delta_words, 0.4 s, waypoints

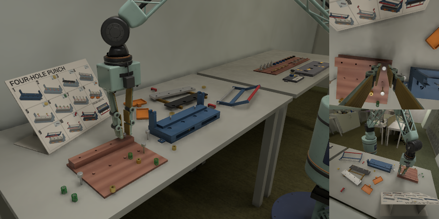R -147 423 821, 0 100 0, 72 0 69, 25. Base. Camera 486, 0 39 92, 100 0 0

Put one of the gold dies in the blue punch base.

R right 1 up 24 near 23 open 1 B500500500
